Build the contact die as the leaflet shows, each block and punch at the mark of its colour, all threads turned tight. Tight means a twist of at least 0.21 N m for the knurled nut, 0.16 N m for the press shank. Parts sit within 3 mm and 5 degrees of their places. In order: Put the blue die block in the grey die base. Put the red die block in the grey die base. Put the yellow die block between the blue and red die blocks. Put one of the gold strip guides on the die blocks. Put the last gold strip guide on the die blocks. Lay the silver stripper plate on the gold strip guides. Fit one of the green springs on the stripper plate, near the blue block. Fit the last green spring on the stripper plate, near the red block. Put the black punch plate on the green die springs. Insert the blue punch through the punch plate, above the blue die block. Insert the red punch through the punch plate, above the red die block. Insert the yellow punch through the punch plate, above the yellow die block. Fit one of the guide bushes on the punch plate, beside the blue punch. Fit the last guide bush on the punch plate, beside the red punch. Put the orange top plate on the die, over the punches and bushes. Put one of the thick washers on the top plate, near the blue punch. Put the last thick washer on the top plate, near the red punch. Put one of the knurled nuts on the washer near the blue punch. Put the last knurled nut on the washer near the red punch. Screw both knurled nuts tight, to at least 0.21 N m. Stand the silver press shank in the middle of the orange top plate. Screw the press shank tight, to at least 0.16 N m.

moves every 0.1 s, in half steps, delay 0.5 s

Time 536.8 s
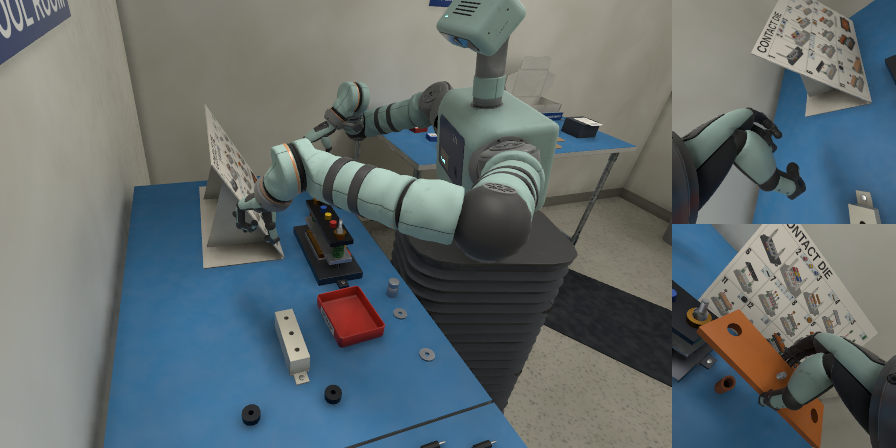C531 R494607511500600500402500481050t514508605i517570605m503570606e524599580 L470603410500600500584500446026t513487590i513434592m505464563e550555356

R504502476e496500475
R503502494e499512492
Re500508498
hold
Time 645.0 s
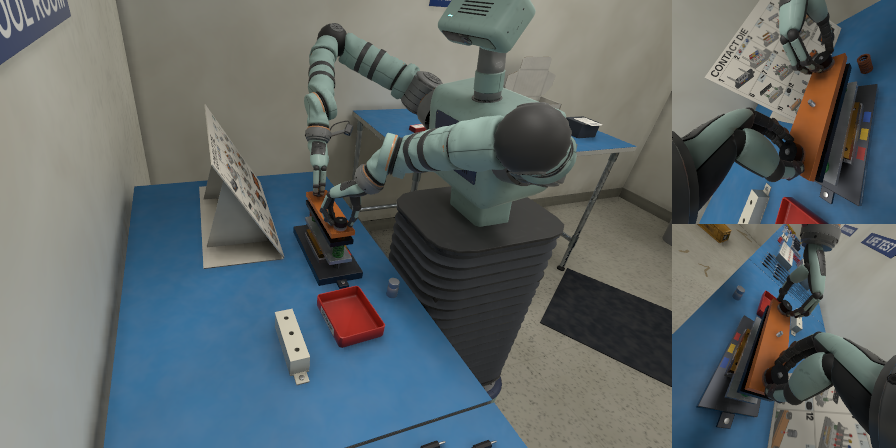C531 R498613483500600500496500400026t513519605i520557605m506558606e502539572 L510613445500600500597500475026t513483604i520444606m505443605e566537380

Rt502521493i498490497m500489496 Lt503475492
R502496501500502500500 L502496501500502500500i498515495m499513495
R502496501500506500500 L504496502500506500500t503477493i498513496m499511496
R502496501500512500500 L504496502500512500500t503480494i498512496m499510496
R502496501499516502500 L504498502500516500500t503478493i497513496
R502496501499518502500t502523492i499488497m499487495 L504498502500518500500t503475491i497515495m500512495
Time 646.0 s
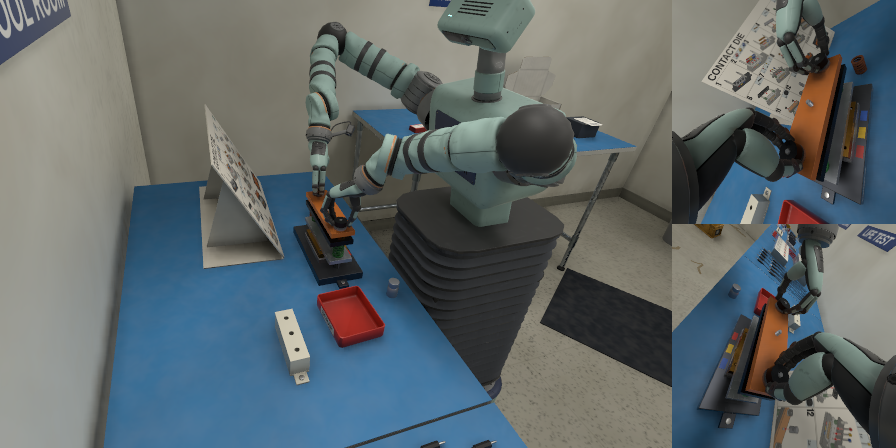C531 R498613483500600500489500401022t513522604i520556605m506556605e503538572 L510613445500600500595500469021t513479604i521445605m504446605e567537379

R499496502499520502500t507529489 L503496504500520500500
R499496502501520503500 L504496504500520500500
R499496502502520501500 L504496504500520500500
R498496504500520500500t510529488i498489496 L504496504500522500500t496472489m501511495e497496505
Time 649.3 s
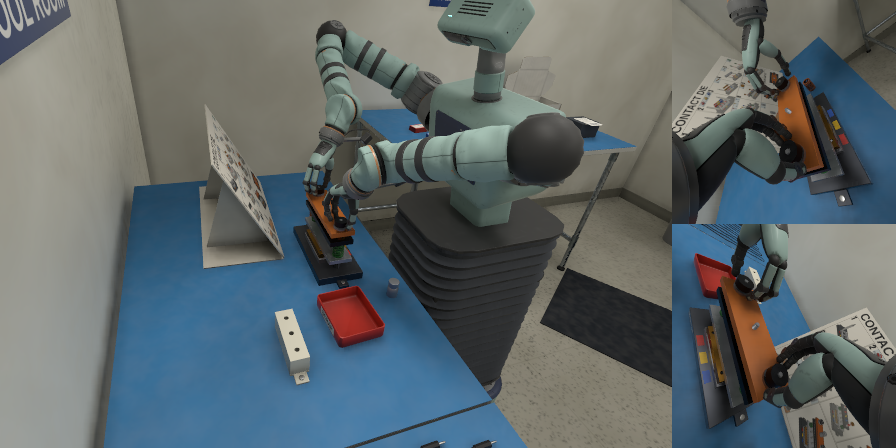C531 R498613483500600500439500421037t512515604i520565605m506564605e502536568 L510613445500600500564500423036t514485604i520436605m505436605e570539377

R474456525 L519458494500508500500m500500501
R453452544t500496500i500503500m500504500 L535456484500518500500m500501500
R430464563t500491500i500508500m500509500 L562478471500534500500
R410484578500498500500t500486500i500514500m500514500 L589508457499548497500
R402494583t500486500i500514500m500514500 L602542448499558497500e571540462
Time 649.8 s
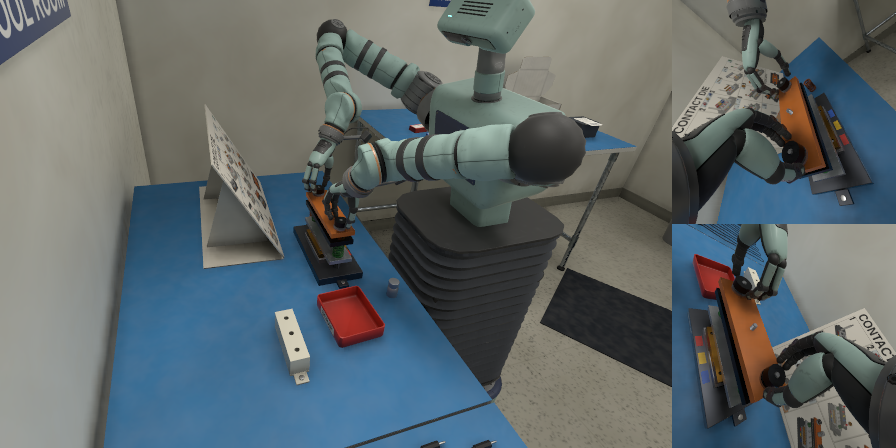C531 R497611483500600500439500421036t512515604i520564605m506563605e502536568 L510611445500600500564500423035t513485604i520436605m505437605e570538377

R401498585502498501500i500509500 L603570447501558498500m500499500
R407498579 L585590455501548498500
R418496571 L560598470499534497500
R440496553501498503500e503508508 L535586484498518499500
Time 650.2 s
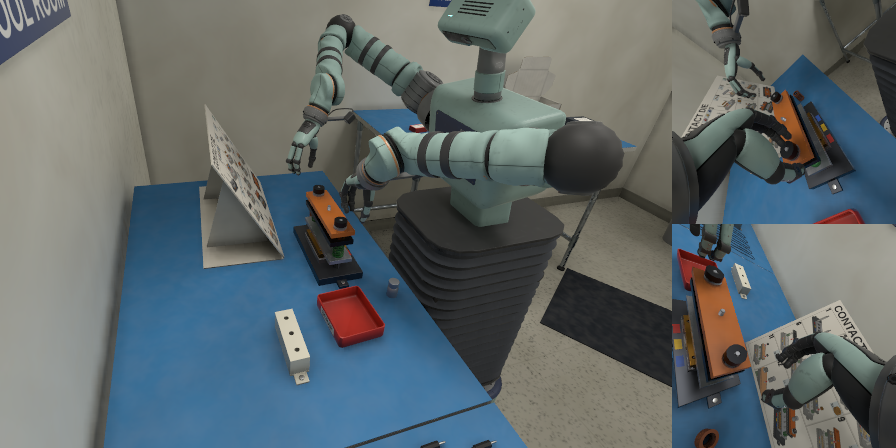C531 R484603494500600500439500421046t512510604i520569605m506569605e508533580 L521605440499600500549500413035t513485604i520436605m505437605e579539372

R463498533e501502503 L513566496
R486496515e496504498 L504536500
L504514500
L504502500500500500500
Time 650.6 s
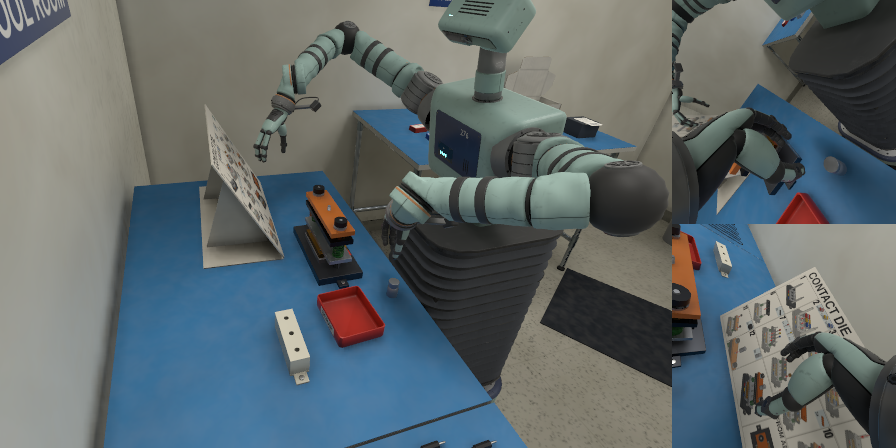C531 R463603511501600500440500420069t512499604i520580605m506581605e513539591 L540621429500600500513500401035t513485604i520436605m505437605e593549365

hold
hold
hold
hold
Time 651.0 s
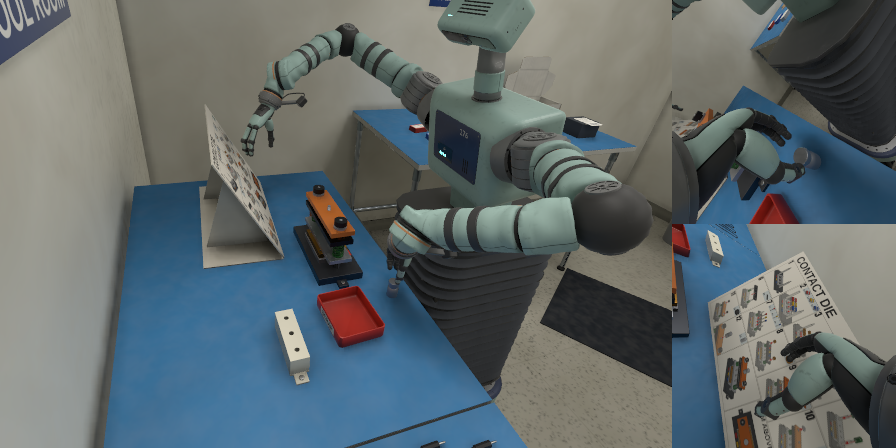C531 R456603518500600500441500420070t512498604i520580605m506581605e513540593 L542634428500600500508500400035t513485604i520436605m505436605e591555364

L501506503
L501516503
L500530500
L501540498
L502538501
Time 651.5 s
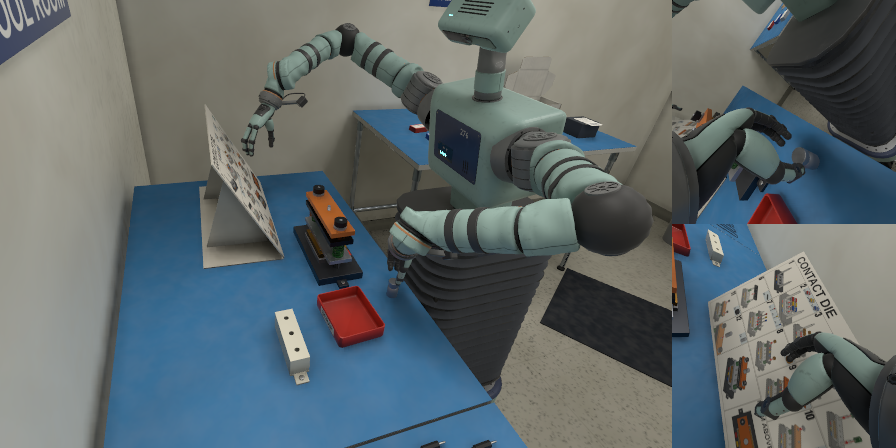C531 R456603518500600500441500420070t512498604i520580605m506581605e513540593 L543634428500600500508500400035t513485604i520436605m505436605e591556364

L502526501e486512502
L502512501e487502503
Le495504502
hold
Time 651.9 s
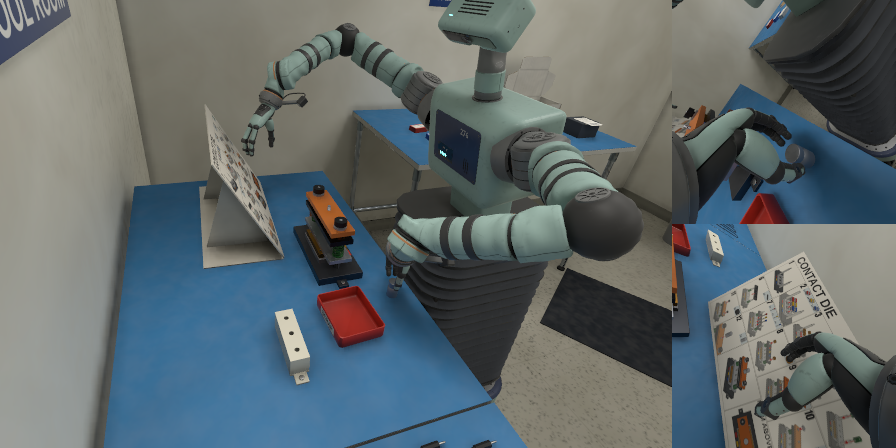C531 R456603518500600500441500420070t512498604i520580605m506581605e513540593 L542640428500600500508500400035t513485604i520436605m505436605e589558364

hold
hold
Lt500496500i500504500m500505500
hold
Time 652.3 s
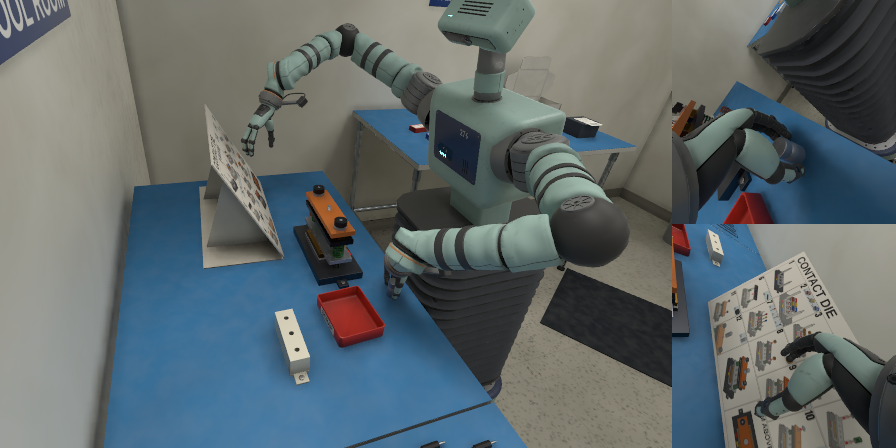C531 R456603518500600500441500420070t512498604i520580605m506581605e513540593 L542645428500600500508500400035t513485604i520436605m505436605e587561364

Lt500496500i500504500m500505500
Lt500496500i500504500m500505500
Li500504500m500505500
Lt500497500i500504500m500505500
Lt500497500i500504500m500505500
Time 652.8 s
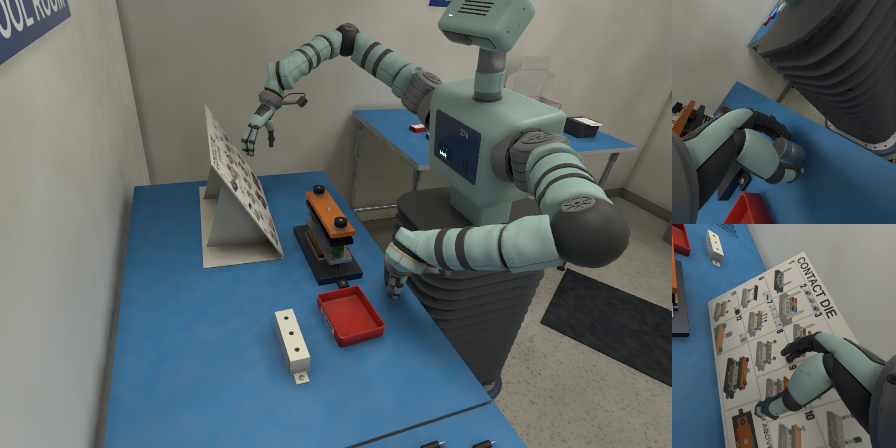C531 R456603518500600500441500420070t512498604i520580605m506581605e513540593 L542645428500600500508500400034t513484604i520437605m505437605e587561364

Lt500501500i500504500m500500499
Li500502500m500499499
Lt501493498m500504498
Lt501484496i499504499m500508498
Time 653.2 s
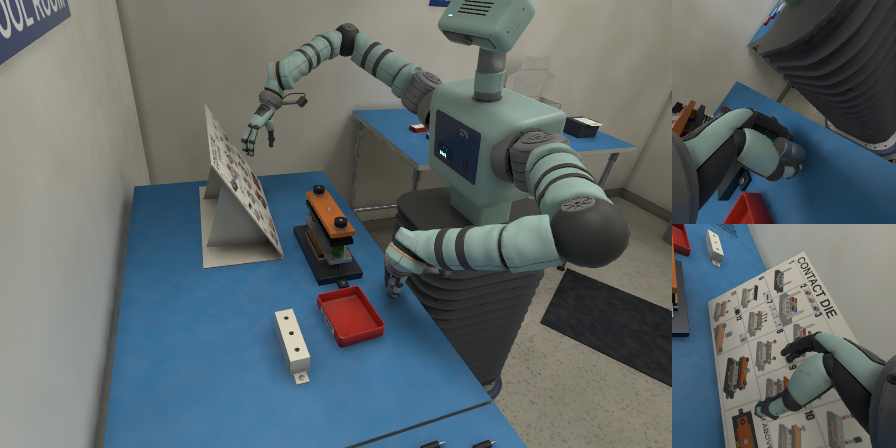C531 R456603518500600500441500420070t512498604i520580605m506581605e513540593 L542645428500600500508500400023t513479604i520443605m505444605e587561364

Lt501488498i499503499m500506499
Lt501487497i499505498m499506498
Lm499507497
Lt501486496i499507498m499508497
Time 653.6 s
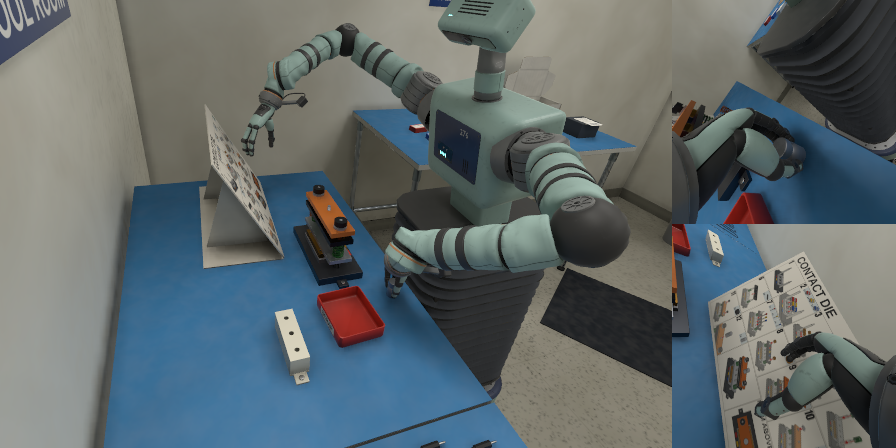C531 R456603518500600500441500420070t512498604i520580605m506581605e513540593 L542645428500600500508500400022t513480604i520446605m505445605e587561364

hold
hold
L502484501
L502466501
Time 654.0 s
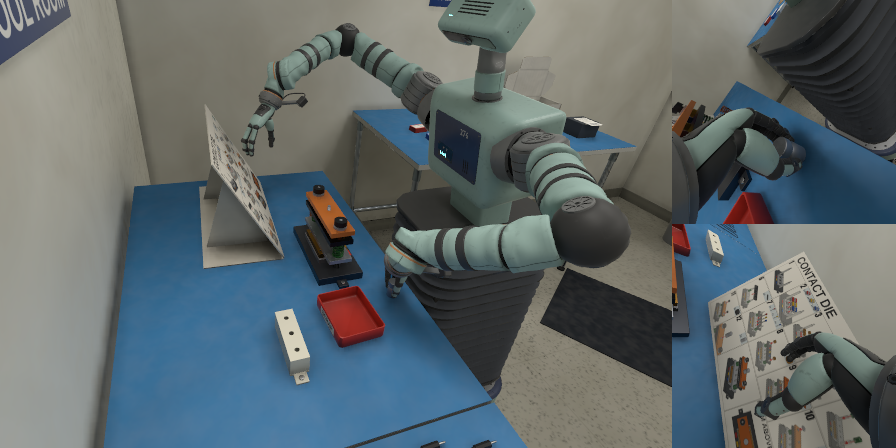C531 R456603518500600500441500420070t512498604i520580605m506581605e513540593 L542645428500600500508500400018t513477604i520446605m505447605e587561364

L500440504
L493416510500496500500
Re497500496 L475400528500486500500t500485496e497450510
L453392546500474500500t500483495i499508498m500509497
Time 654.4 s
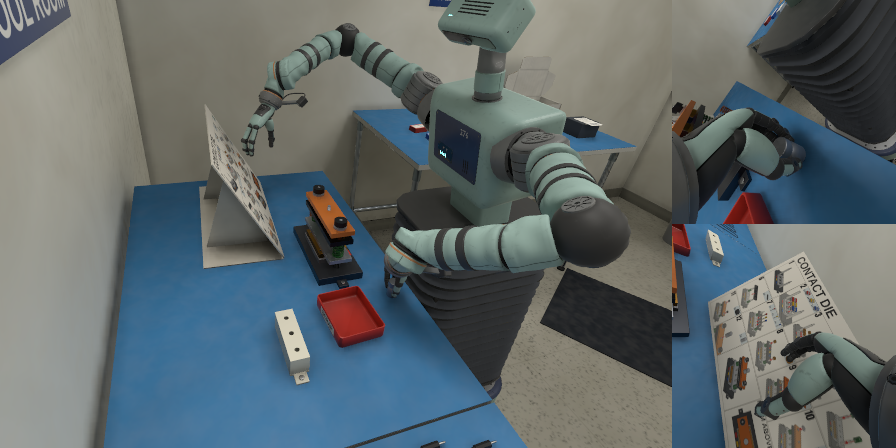C531 R456603518500600500441500420070t512498604i520580605m506581605e513540593 L542645428500600500508500400018t513477604i520446605m505448605e587561364

L430392568501462498500t501481494m500510496
L413398584500454500500t501480494i499509498
L408420590500450500500i498509497e408434563
L408444590502450501500e407430579
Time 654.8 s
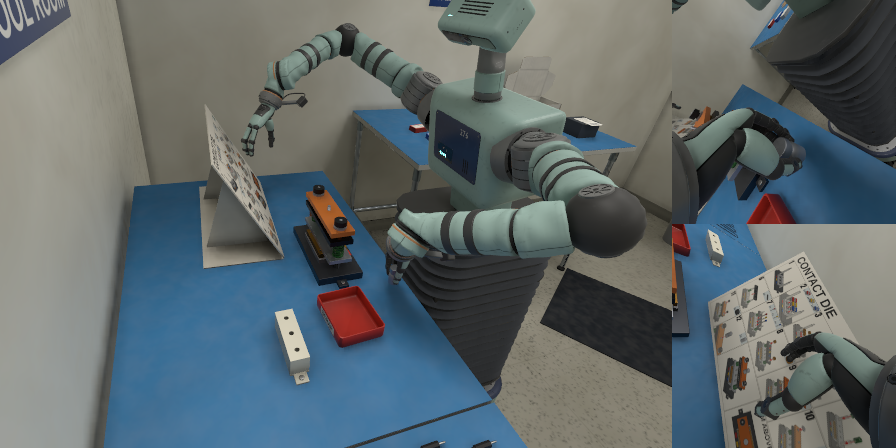C531 R456603518500600500441500420070t512498604i520580605m506581605e513540593 L541633429500600500509500400018t513477604i520446605m505447605e590555364

L416468583501454503500
L429488570501460503500
L452502547501472503500
L474508525501484503500
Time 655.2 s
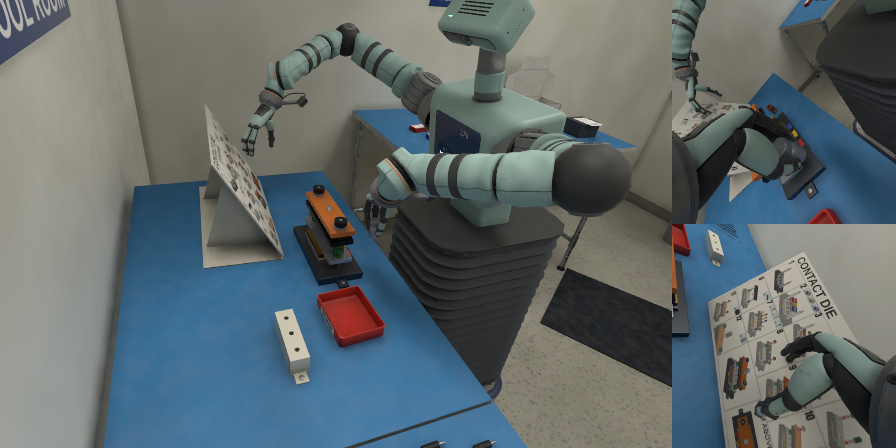C531 R456603518500600500441500420070t512498604i520580605m506581605e513540593 L527610442501600499535499406017t513477604i520446605m505447605e580543371

L489510508
L500508500
L504504497
L503500499
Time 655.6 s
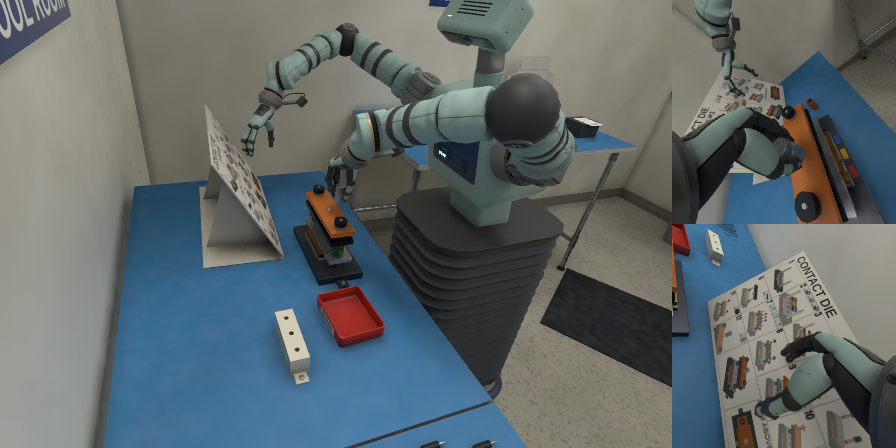C531 R456603518500600500441500420070t512498604i520580605m506581605e513540593 L508603460501600499564499423017t513477604i519446605m505447605e562529388

hold
hold
hold
hold
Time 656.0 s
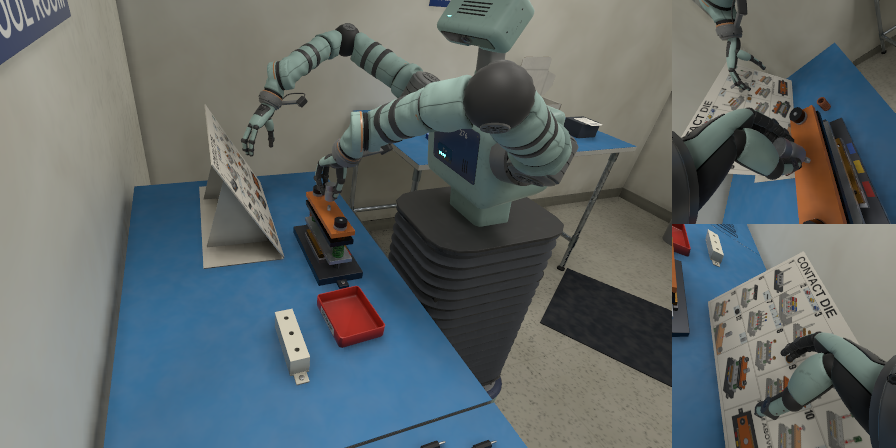C531 R456603518500600500441500420070t512498604i520580605m506581605e513540593 L504605464500600500570500428017t513477604i519446605m505447605e558528393

L504498497
L504496496
L505496498
hold
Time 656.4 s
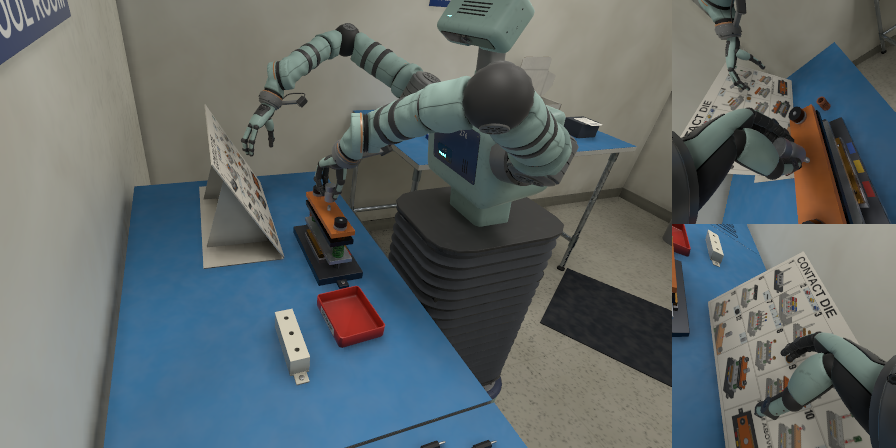C531 R456603518500600500441500420070t512498604i520580605m506581605e513540593 L504605464500600500569500428017t513477604i519446605m505447605e558528393

hold
hold
L503498499
L501500498
L501504498501500498500
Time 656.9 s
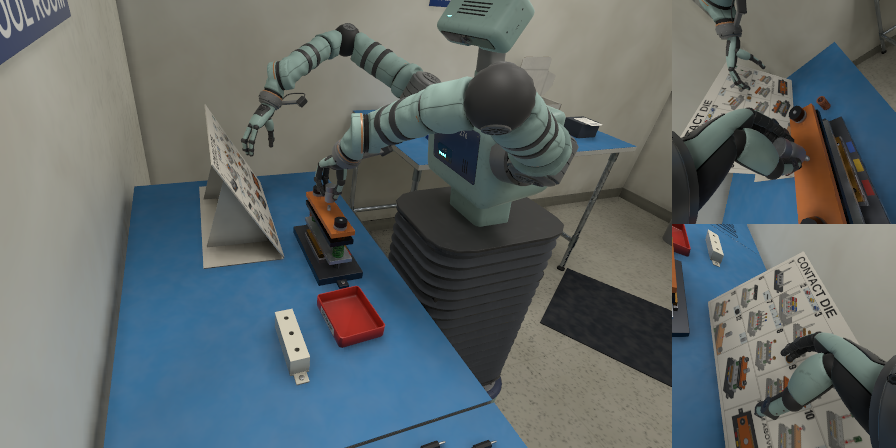C531 R456603518500600500441500420070t512498604i520580605m506581605e513540593 L504605463500600500570500428017t513477604i519446605m505447605e558528393

L500508500
L502512501
L503514499t500481494i499509497m500511495
L503512499
L503506499e496500504
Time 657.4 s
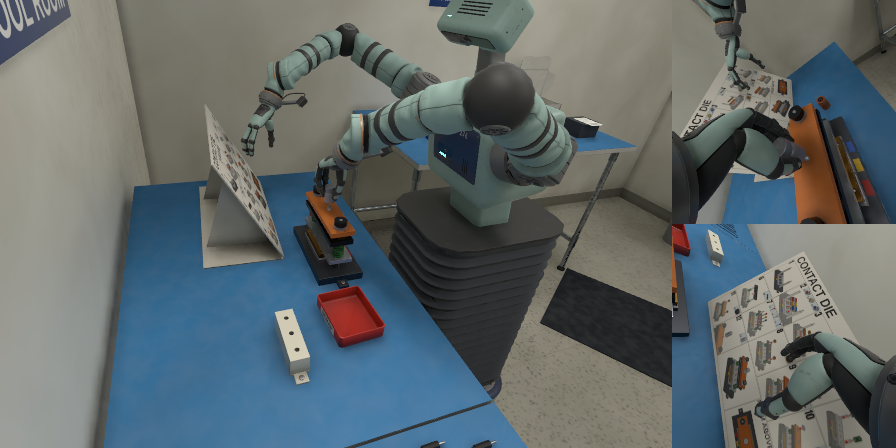C531 R456603518500600500441500420070t512498604i520580605m506581605e513540593 L504606463500600500569500428017t513477604i519446605m505447605e558528393

hold
L504498500
hold
hold
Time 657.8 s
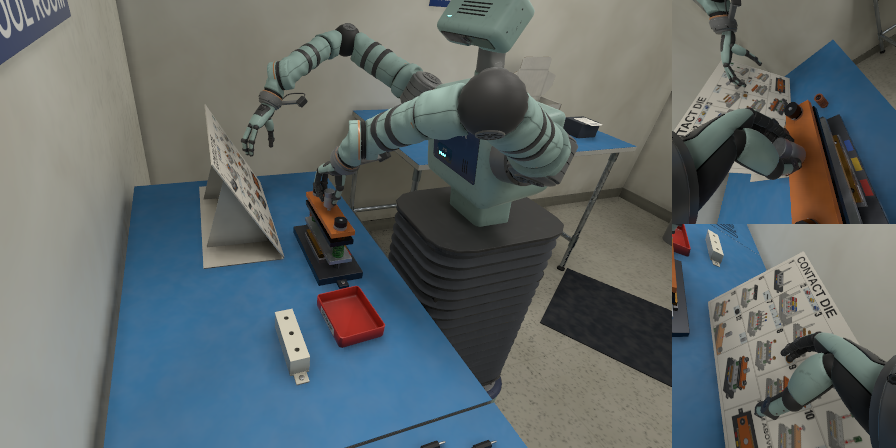C531 R456603518500600500441500420070t512498604i520580605m506581605e513540593 L504609463501600500569499428017t512477604i520446605m505447605e556530393

L503500499
L503504499
hold
hold
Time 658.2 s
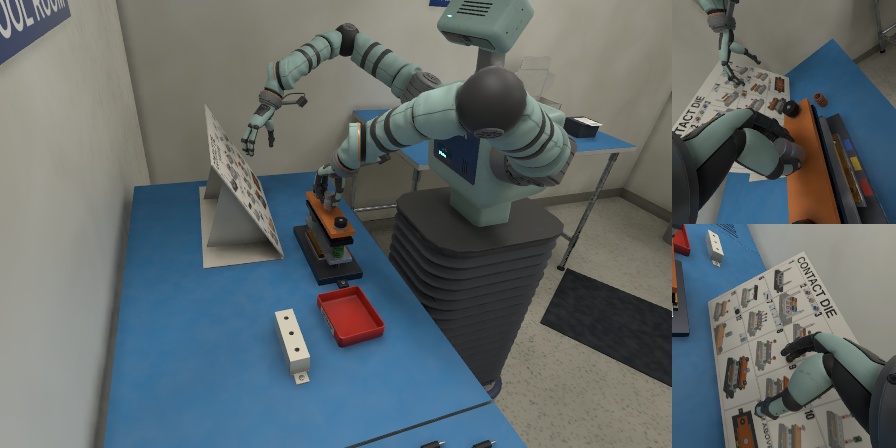C531 R456603518500600500441500420070t512498604i520580605m506581605e513540593 L504610463501600500569499428017t512477604i520446605m505447605e556530394

hold
hold
L503498499500518500500
L503500499500542500500e493556470
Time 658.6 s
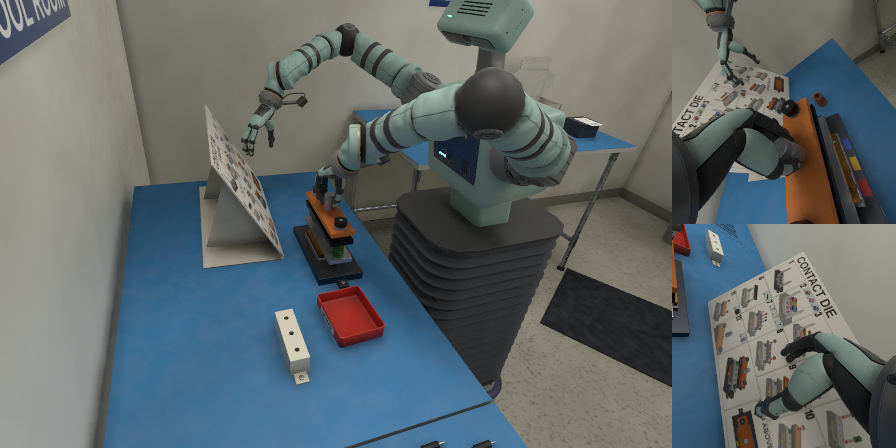C531 R456603518500600500441500420070t512498604i520580605m506581605e513540593 L504611464501600500569499428017t512477604i520447605m505448605e556530394

L503502499500572500500e486610453
L504502497500598500500
L504500497502612501500
L503500499503614499500
L504500500503608499500
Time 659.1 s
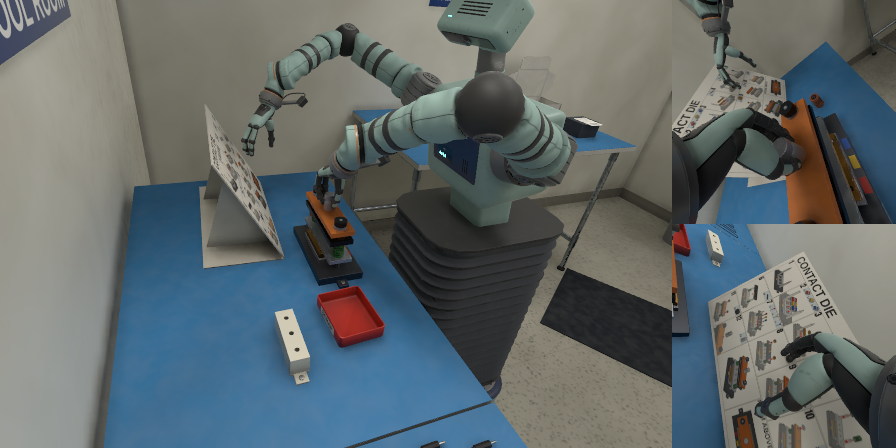C531 R456603518500600500441500420070t512498604i520580605m506581605e513540593 L504611464501600500562499422017t512477604i520447605m505448605e555531393

L503502499503598499500t500486496i499507498m500509497e452552561
L503502499502570501500t500495499i500502500m500503499
L503500499500538500500t500501500i500499500m500499500
Li500499500
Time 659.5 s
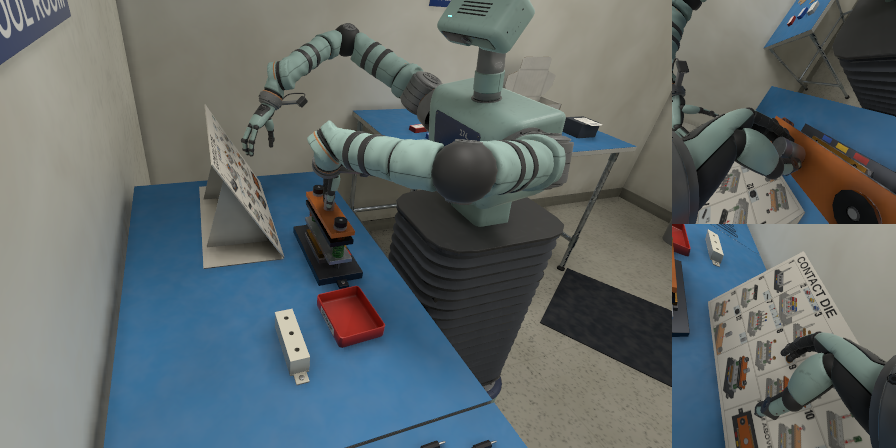C531 R456603518500600500441500420070t512498604i520580605m506581605e513540593 L504611464500600499494499400017t512477604i520446605m505447605e550553388

L504502497499504502500t499501500i500498500m500498500
L504500497t499502500i500498500m500497500
Lt500505500i500495500m500493500
Lt500504500
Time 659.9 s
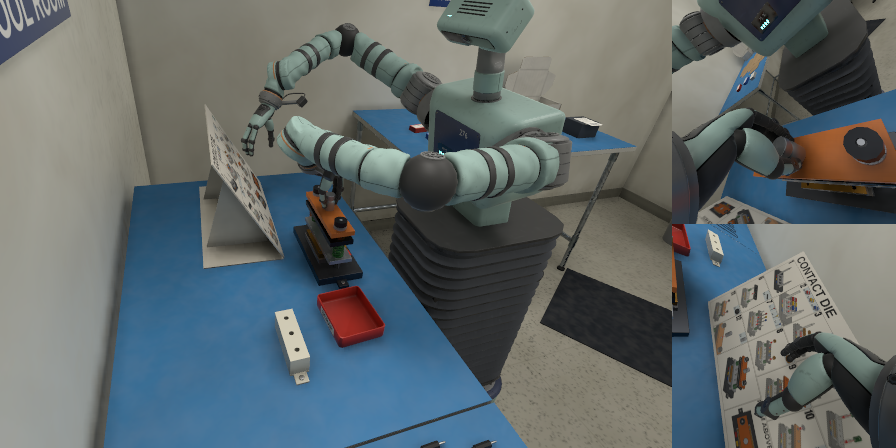C531 R456603518500600500441500420070t512498604i520580605m506581605e513540593 L504611464500600500438500422019t513478605i520445605m505447605e541563398

L503496499500484500500
L503496499500464500500
L504496497500434500500
L504496496500406500500
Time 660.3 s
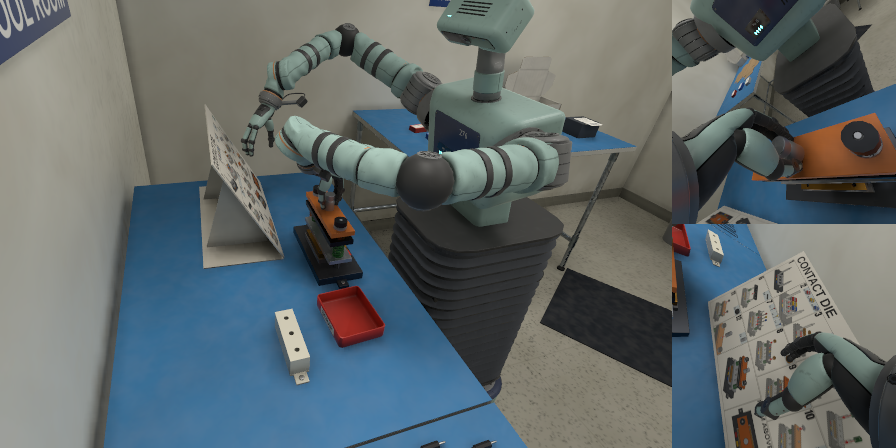C531 R456603518500600500441500420070t512498604i520580605m506581605e513540593 L504612464500600500435500424023t512480605i520443605m505444605e540563400

L504496497500392500500
L503496499500388500500t501500500e546444458
L503496499501394503500
L504496502501406503500
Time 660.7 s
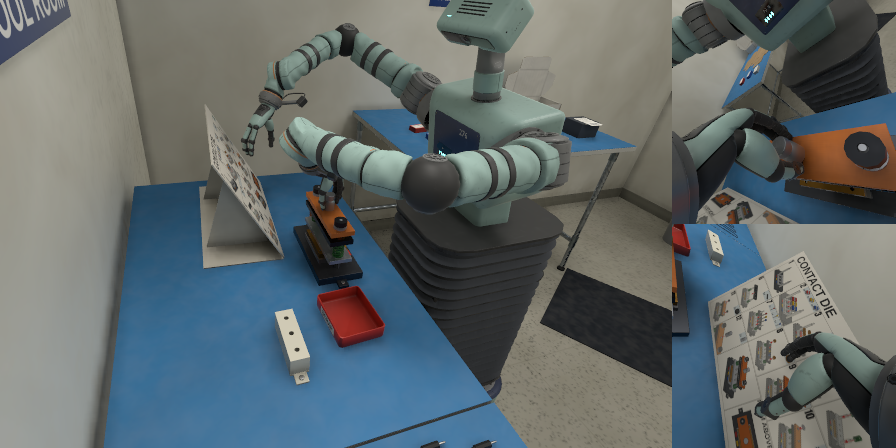C531 R456603518500600500441500420070t512498604i520580605m506581605e513540593 L504612464500600499451500413031t512483605i520439605m505439605e542563397

L504496502502412501500e508424520
L503496499500414500500
L503496499500412500500
L502496501500404500500
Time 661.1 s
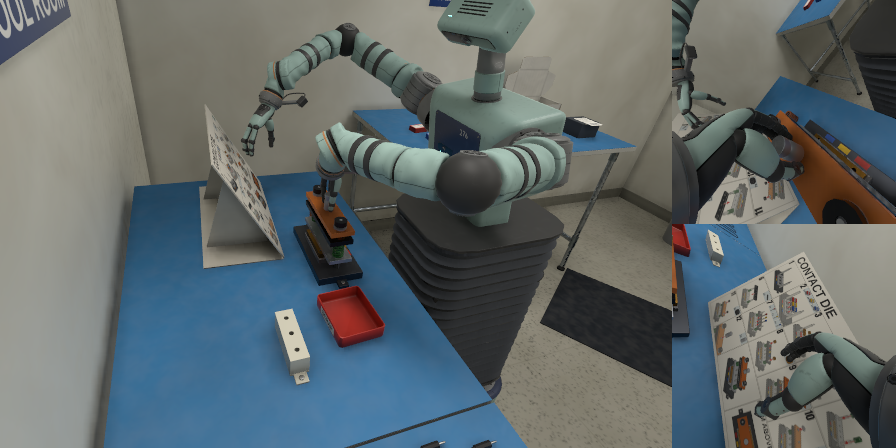C531 R456603518500600500441500420070t512498604i520580605m506581605e513540593 L504612463501600499529498404031t513483605i520439605m505439605e552556385

L500496500499394502500
L500496500499388502500
L502496501499384502500t500499500i500501500
L502496501497386501500t500494500i500505500m500505500
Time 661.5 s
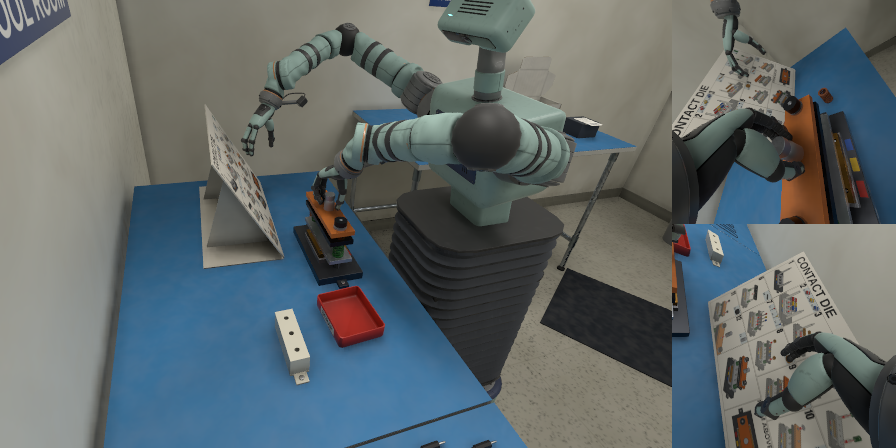C531 R456603518500600500441500420070t512498604i520580605m506581605e513540593 L504612463501600499582499443031t513483605i520439605m505439605e555540388

L502496501497390501500
L504496500497410501500t500495500i500505500m500505500
L504496500498440499500t500499500i500501500m501500500
L504498497498470499500t501491498i499504499m500503499
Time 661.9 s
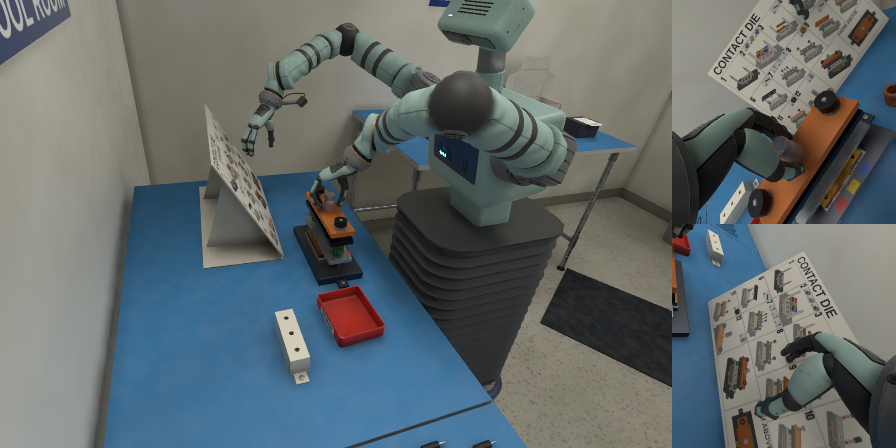C531 R456603518500600500441500420070t512498604i520580605m506581605e513540593 L504612463501600501598499519031t513483605i520439605m505439605e548533401

L504498497500492500500t502479493i498510497m500509496
L503498499500522500500t503473489i498513496m499512495
L501496498500556500500t503472488i498514495m499511495
L502496496501584498500t503472488m500511495
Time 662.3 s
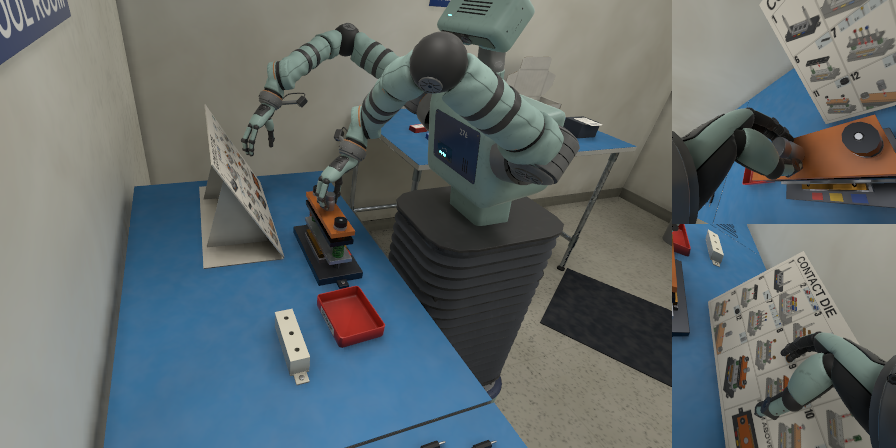C531 R456603518500600500441500420070t512498604i520580605m506581605e513540593 L504611464500600500561500579022t513478605i520444605m505444605e544524426

L502498496501604498500t502474488
L502498496502614501500t502476490i499512496m500510496
L501496498502618501500t501478491i499511496m500508496
L503496499502616501500t501480493i499510497m500507497
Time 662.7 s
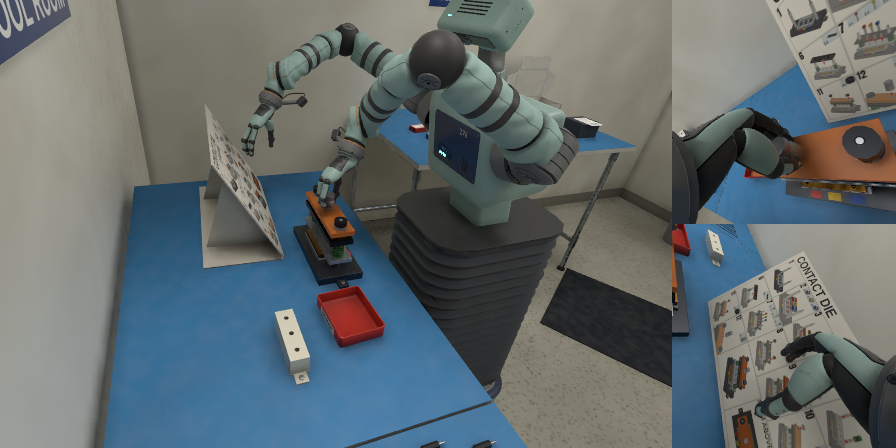C531 R456603518500600500441500420070t512498604i520580605m506581605e513540593 L504612464500600500564500577017t513475604i520446605m505445604e544523428

L503496499502610501500t500482493i498508497
L503496499502604501500t501484495m500506498
L503496499502598501500t501485495
L500496500504592502500t501481493i499510497m499509497e504566470
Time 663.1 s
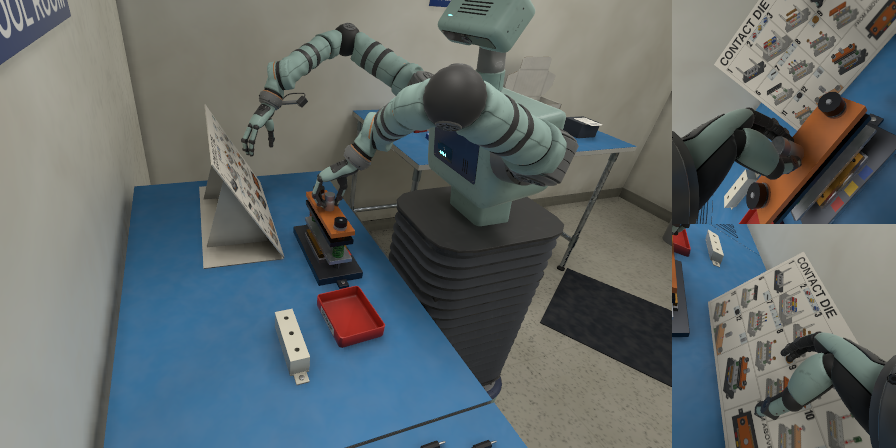C531 R456603518500600500441500420070t512498604i520580605m506581605e513540593 L504612463501600500600499509017t514475604i520446605m505446604e547532405

L500496500502598501500t502478492i499512496m499510496e487608478
L501496498502608501500t502476490
L502496501503614499500t502477491m500510496
L502496501503612499500t502481493i498510497m500509497
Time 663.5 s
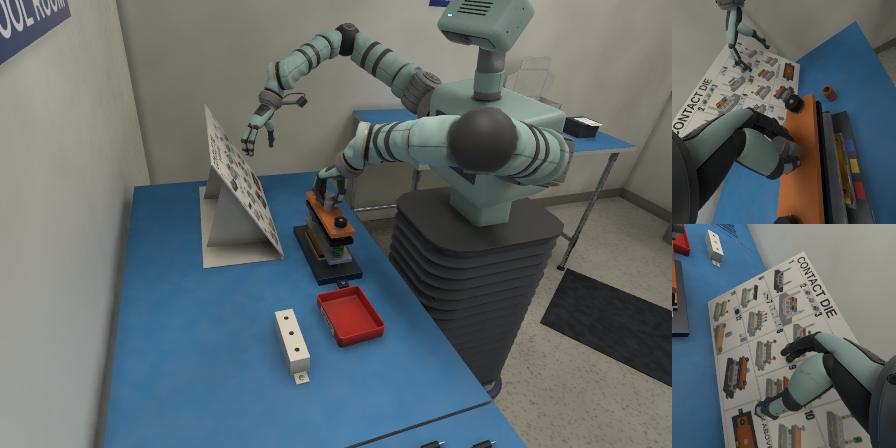C531 R456603518500600500441500420070t512498604i520580605m506581605e513540593 L504612463502600498576498435017t513475604i520445605m506444604e554541388

L504496502503592499500t500492498i499504499m500504499
L504496502502564501500t500501500i500499500m499500500
L504496502499534502500m500499500
L503496499499512502500t499501500i500498500m500498500
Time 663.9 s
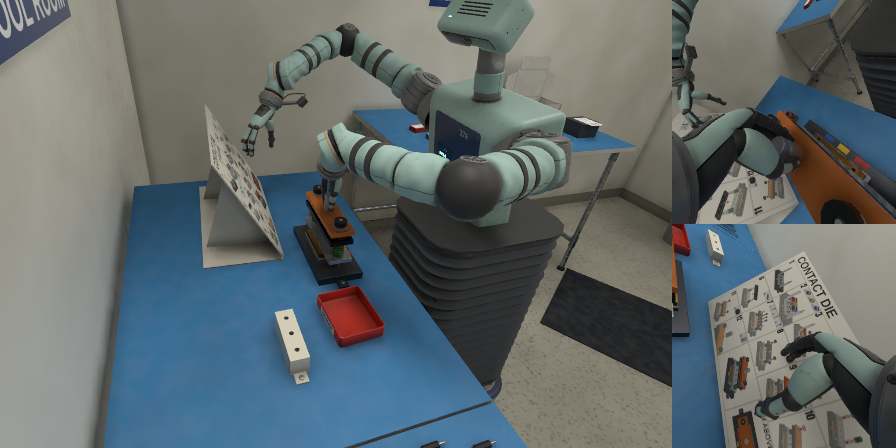C531 R456603518500600500441500420070t512498604i520580605m506581605e513540593 L504612463501600498509498400017t513474604i520445605m505445604e552558385

Li500497500m500497500
L503498499t499502499i500496500m500496500
Li500498500
L503498499500488500500t500502499m500499500
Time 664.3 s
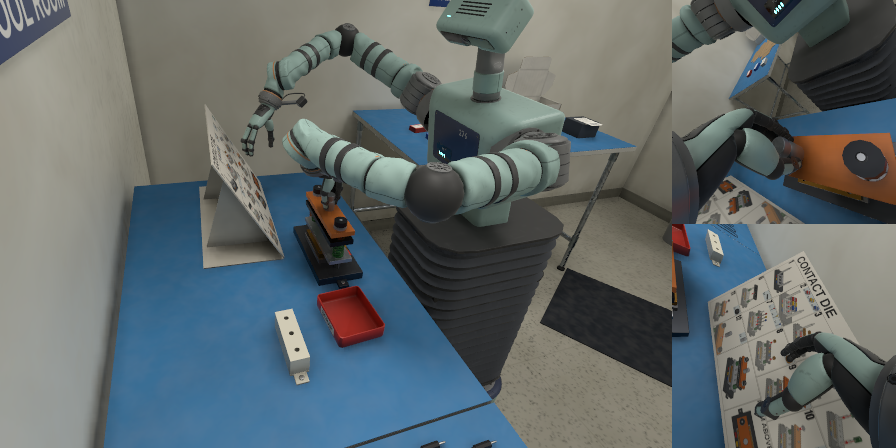C531 R456603518500600500441500420070t512498604i520580605m506581605e513540593 L504612463500600500451501413020t513477604i520444605m504445605e544566394

L503498499500470500500t500502500
L503498499498440499500t500502501i500499500m501499500e526486466
L503498499497410501500t500502501
L504498497499394502500
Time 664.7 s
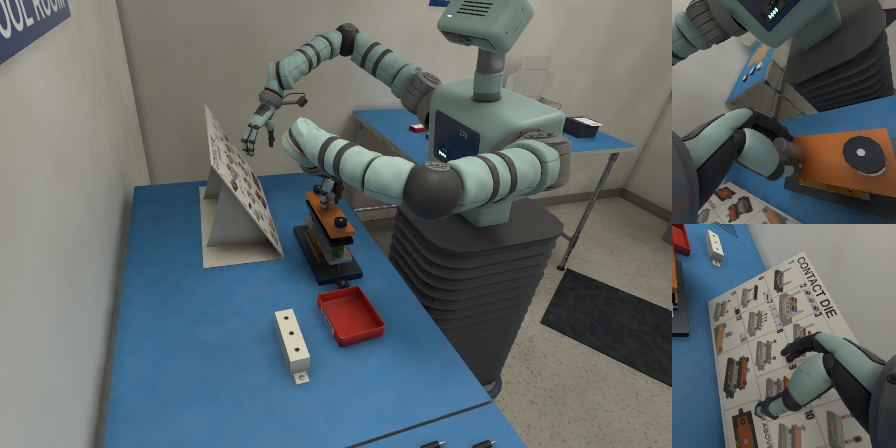C531 R456603518500600500441500420070t512498604i520580605m506581605e513540593 L504611463500600500449500414025t513479604i520441605m504441605e543566395

L504498497501388503500i500499500
L503496499501392503500e526416493
L504494502502402501500
L504496502502406501500
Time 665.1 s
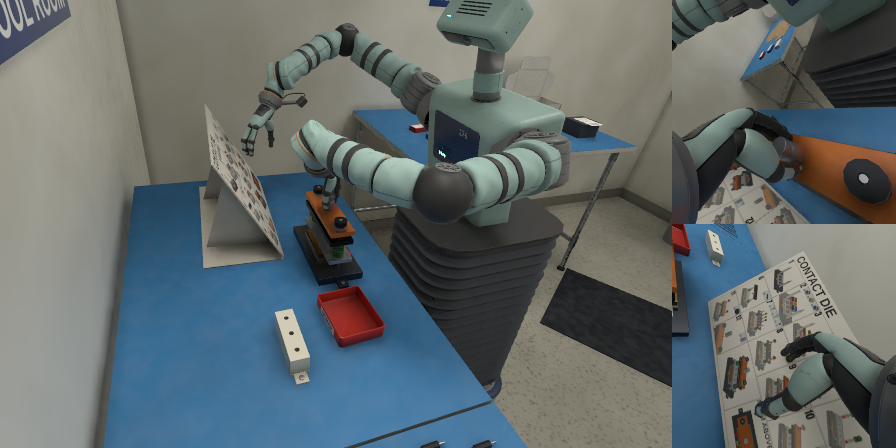C531 R456603518500600500441500420070t512498604i520580605m506581605e513540593 L504612464501600499480499402029t512481604i520440605m505440605e546564391

L503498499500402500500
L503496499499398502500
L502496501499392502500
L499496502499388502500e455446598
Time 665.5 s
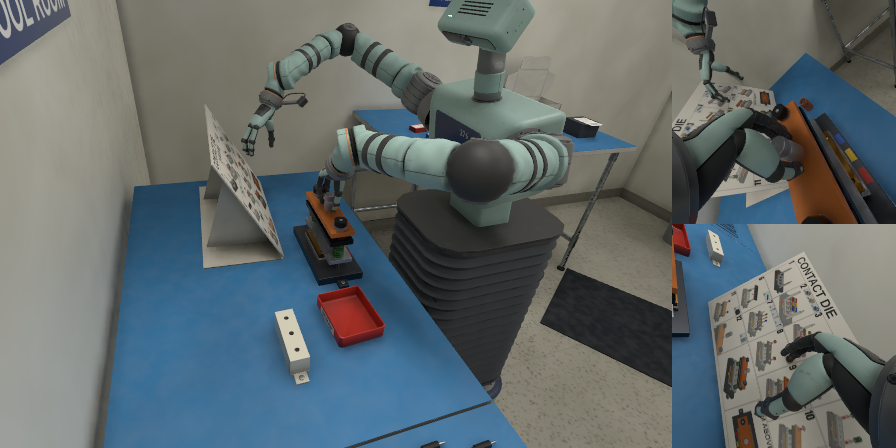C531 R456603518500600500441500420070t512498604i520580605m506581605e513540593 L504612463500600498558499418030t512482604i520439605m505439605e554551384

L500496500497386501500e461432626
L502496501497386501500t500498500i500501500m500501500
L503496499497396501500t500495500i500504500m500504500
L503496499497410501500
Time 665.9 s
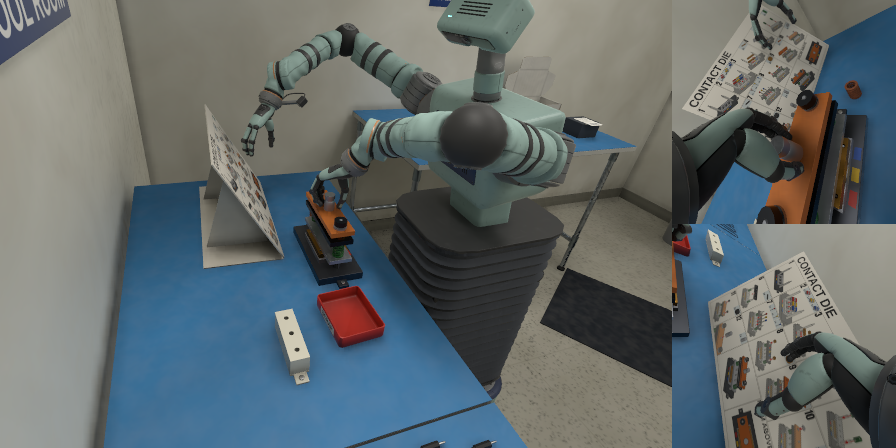C531 R456603518500600500441500420070t512498604i520580605m506581605e513540593 L505612463501600500598499479030t512482604i520439605m505439605e552541391

L503496499497440501500t500496500i500504500m500504500
L503496499498474499500t500496500i500504500m500504500
L504496497500500500500i500501500m500501500
L504498497500522500500t502485496i499505499m500506498
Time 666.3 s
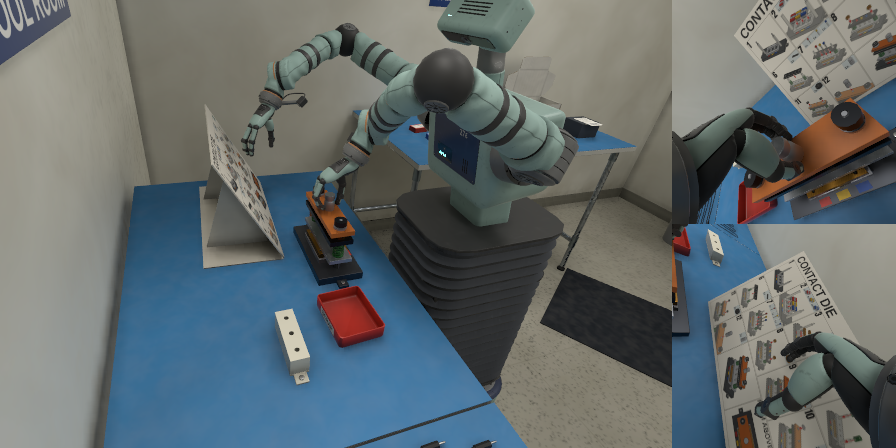C531 R456603518500600500441500420070t512498604i520580605m506581605e513540593 L504612464500600501581499559029t512482604i520440605m505440605e544528415

L503498499500556500500t503475490i498510497m499510496
L503498499501588498500t503471487i498513496m499512495
L503498499501606498500
L501496498502612501500t502473488i498515495m500514494
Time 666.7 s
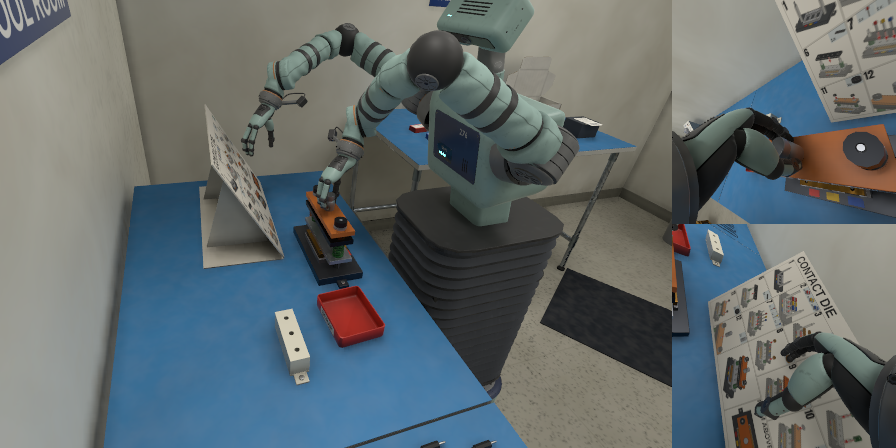C531 R456603518500600500441500420070t512498604i520580605m506581605e513540593 L504612464500600499555500584021t512478605i520444605m505444605e543524430

L501496498502614501500t501475489i498514495
L501496498500614500500t501477491i499512496m500512495
L501496498500608500500t500480492i499509497m500510496
L503496499503602499500t500482494i499508498m501508497
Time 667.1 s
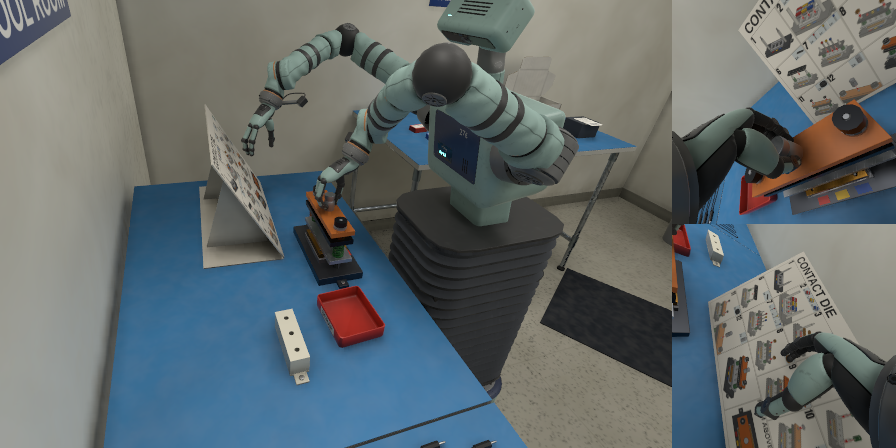C531 R456603518500600500441500420070t512498604i520580605m506581605e513540593 L504612464501600499588499548016t514474604i520445605m504445605e544527418

L501496498503596499500t499485495i499507498m501507498
L500496500502592501500t500486495i499506498e503566472
L500496500502592501500t500487496m500507498e490594479
L500496500503602499500i499505499m500506498
